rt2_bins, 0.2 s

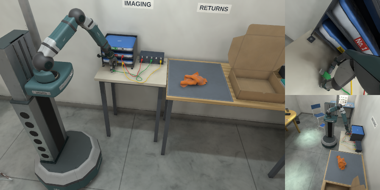R 355 478 807, 13 -25 -96, 22 95 -22, 20, tips 20 6 124, 20 41 116, 5 40 64. Base. Camera 739 -951 1740, -7 77 -64, 99 11 2

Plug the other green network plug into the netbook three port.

0 126 124 127 117 130 138 203 128 128 128 128 128 128 128 128 128 128 128 128
